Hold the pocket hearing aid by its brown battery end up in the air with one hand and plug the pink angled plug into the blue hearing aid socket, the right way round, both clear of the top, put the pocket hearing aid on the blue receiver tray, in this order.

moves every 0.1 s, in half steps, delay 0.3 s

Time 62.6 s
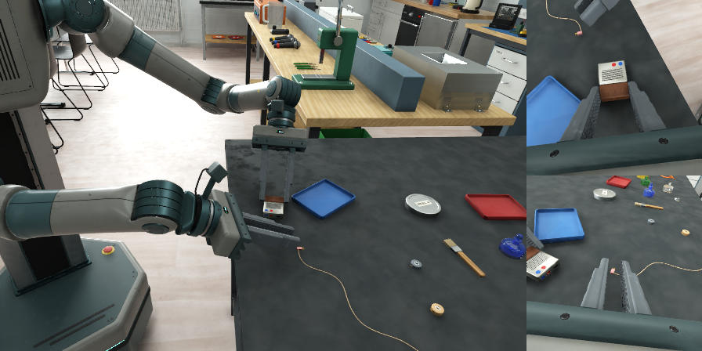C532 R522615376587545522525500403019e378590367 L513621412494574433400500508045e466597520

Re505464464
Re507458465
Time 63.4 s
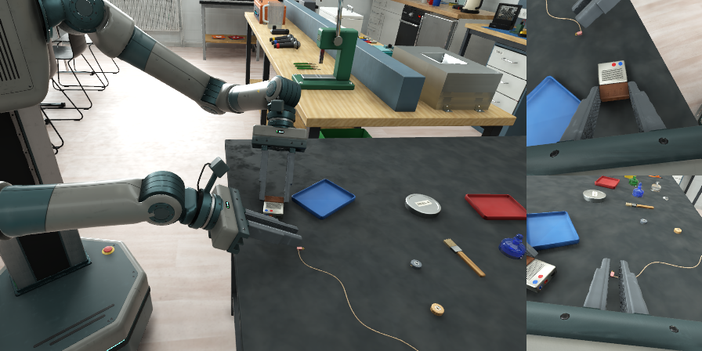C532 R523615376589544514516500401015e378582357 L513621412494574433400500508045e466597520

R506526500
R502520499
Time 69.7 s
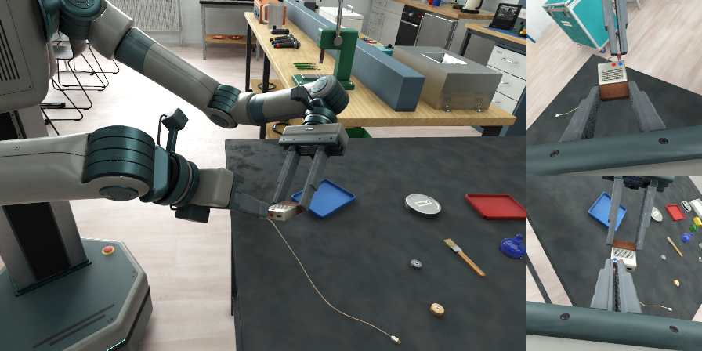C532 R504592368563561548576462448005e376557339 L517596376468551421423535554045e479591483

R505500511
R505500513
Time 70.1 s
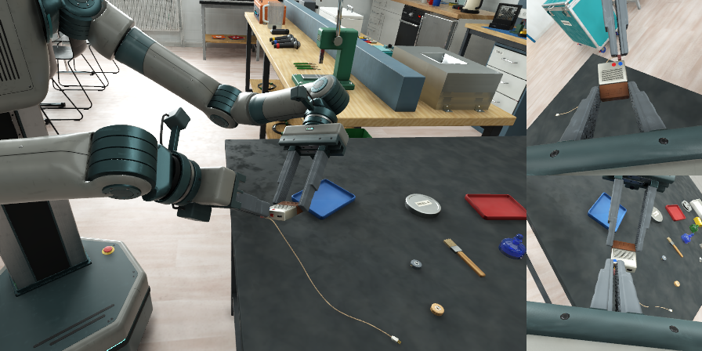C532 R505593369563561548576462448005e377557340 L517597376468552421423535554045e479591483

R507500517
hold
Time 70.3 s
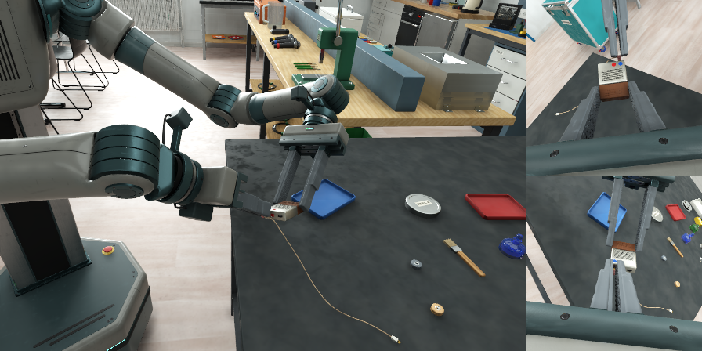C532 R506593370563561548576462448005e378557341 L518597377468552421423535554045e479591484

hold
hold
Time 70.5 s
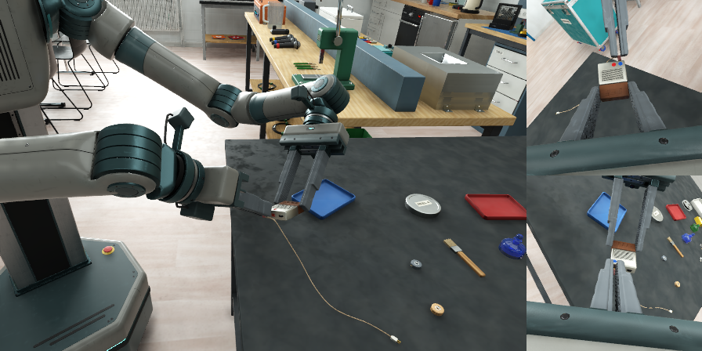C532 R506593370563562547576462448005e378556341 L518597377469553421423535554045e479591484

hold
hold
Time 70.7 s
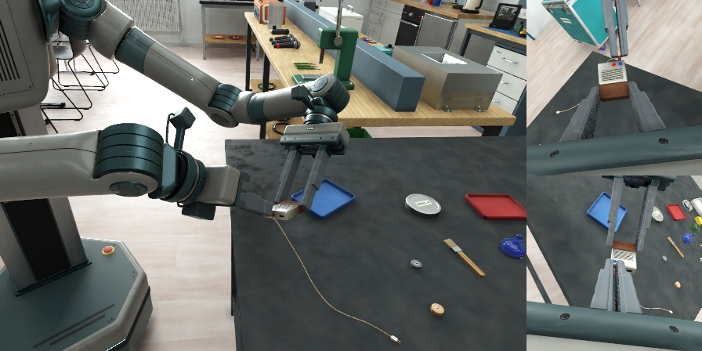C532 R506593370563562547576462448005e378557341 L518597377469553421423535554045e479590484

hold
R503500512
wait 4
R503500514
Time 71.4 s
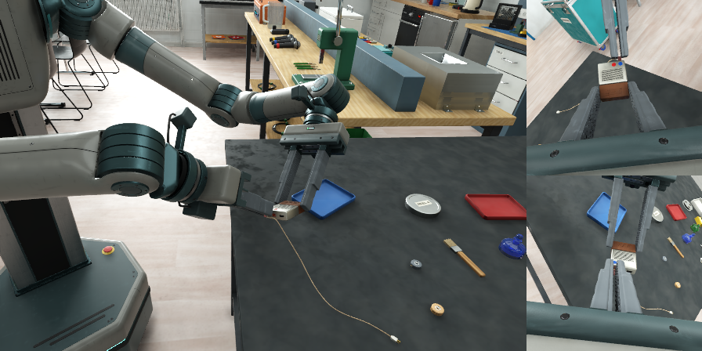C532 R507593370563562547576462448005e378556342 L518597377469553421423535554045e479590484

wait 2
R503498512
hold
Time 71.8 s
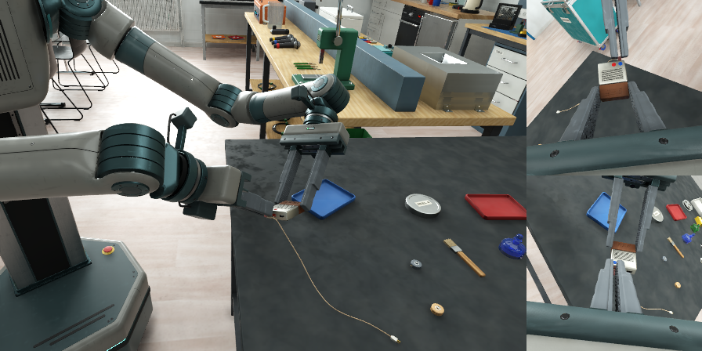C532 R507593371563562547577462448005e379556342 L518597377469553421423535553045e479591484

hold
R496496506
R492496501
R490494496
R489494494
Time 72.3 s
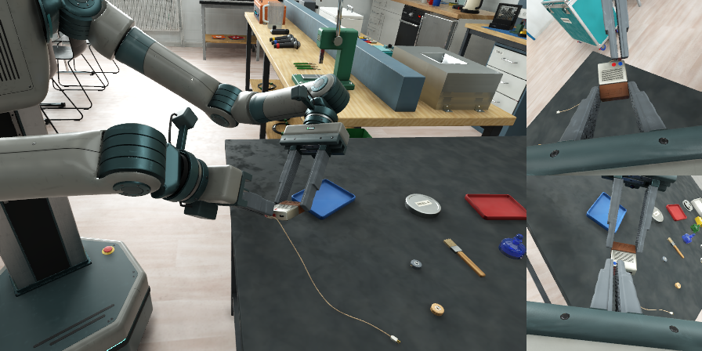C532 R507593371563562547576462448005e379556342 L518597377469553421423535553045e479591484

R490494496
R492496497
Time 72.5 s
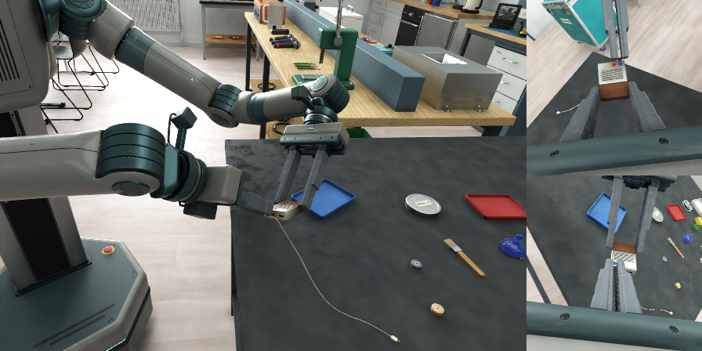C532 R506593371563561547576462448005e378557341 L518597377468552421423535554045e479591483

hold
hold
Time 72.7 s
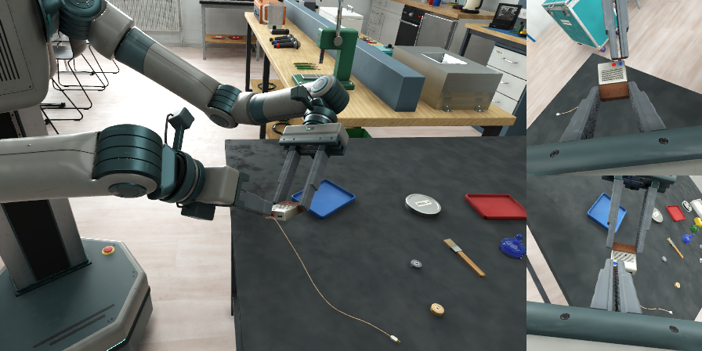C532 R506593370563561548576462448005e377557341 L517596376468552421423535554045e479591483

hold
R496498502500500500517
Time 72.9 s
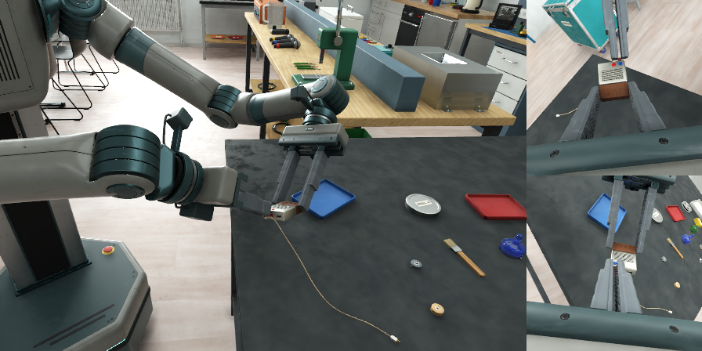C532 R506593370563561548576461448005e377557341 L517596376468551420423535554045e479591483

hold
R494494502
R492490501
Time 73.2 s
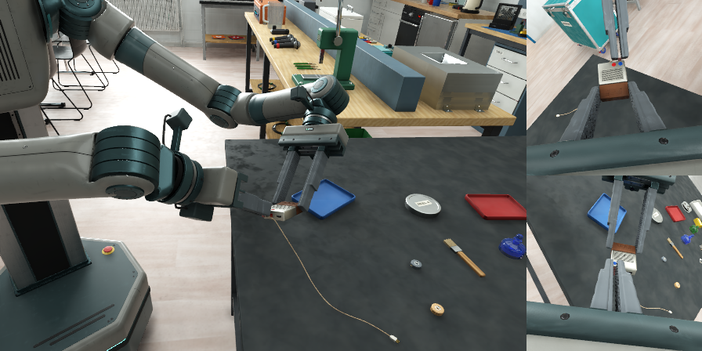C532 R506593370563561548576462448005e377557341 L517596376468551420423535554045e479591483

R485478495
R477470492 L499498503
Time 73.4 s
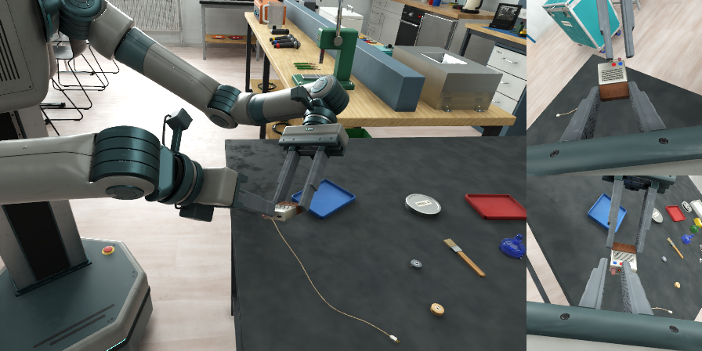C532 R506593370563561548576462448022e377557341 L517596376468551420423535554045e479591483

R472464490496502502500 L510500513503498501500e503496492
R466462490494504502500 L527504528506496504500
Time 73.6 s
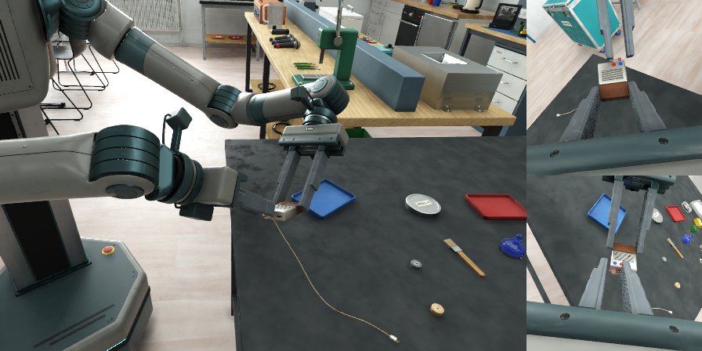C532 R505592370563561548577462448022e377557340 L517596376468551421423535554045e479591483

R450458488490508502500 L551512551509494507500
R431456489486510503500 L572520570515490509500
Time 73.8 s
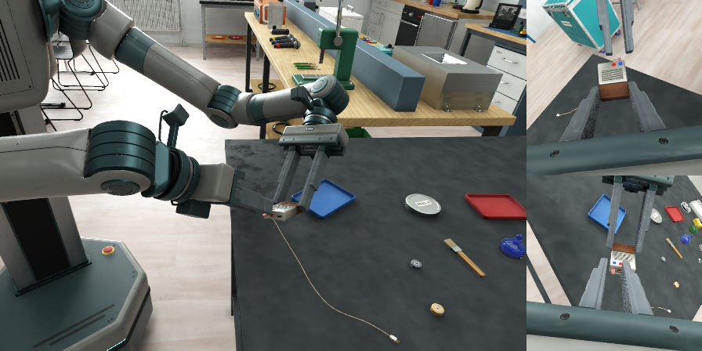C532 R504590369563561548576462448022e375556337 L517597376468551421423535554045e479591483

R415456492486510503500 L585528582519486510500
R407456495488510503500 L588534589523482510500
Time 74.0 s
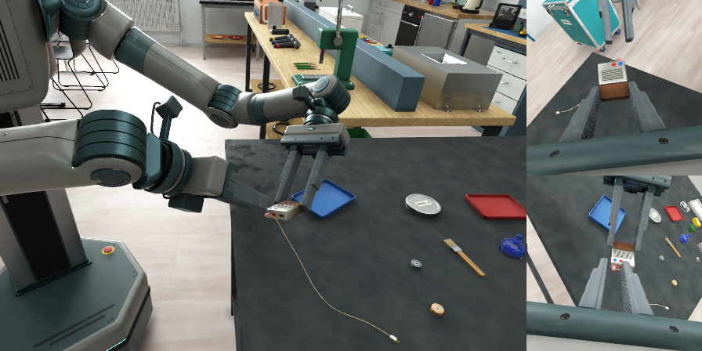C532 R501587368563562546576461448022e372553333 L520597379468552421422533553045e479590484

R403462496491508504500 L588538594529478512500
R402466499491506504500 L582544596532474515500e522454506
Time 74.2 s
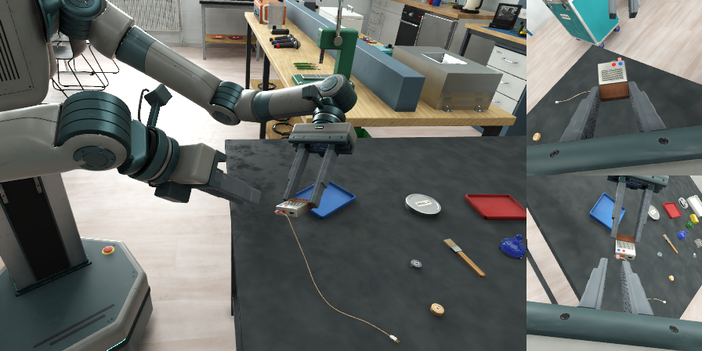C532 R496584367564565541575459447022e366550327 L526599384468554422420528553045e481586485

R400468499491506504500 L569548601535468516500
R401470501493506503500 L553552604539466516500
